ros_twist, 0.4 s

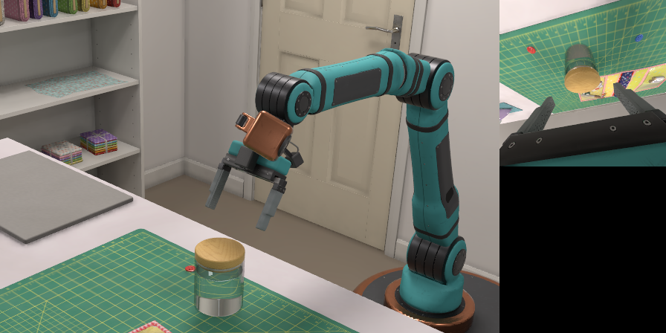R 686 628 181, 38 38 -84, -71 70 0, 110. Camera 782 1844 783, -9 -92 -39, -100 8 4

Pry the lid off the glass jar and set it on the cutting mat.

twist: {linear: {x: 0.016, y: 0.016, z: -0.029}, angular: {x: 0.00, y: 0.00, z: 0.00}}
gripper: {position: 0.110}
